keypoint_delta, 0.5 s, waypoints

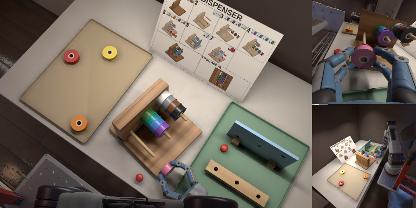R 35 1062 187, -66 16 74, 69 -28 67, 41, tips 19 -29 146, 18 28 146, -18 28 146, -18 -28 146. Base. Camera 1124, -1 93 37, 100 1 0

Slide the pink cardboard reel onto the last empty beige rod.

R462501541508490508488498489t500513496i500481495m500481494r500519494 B500500500
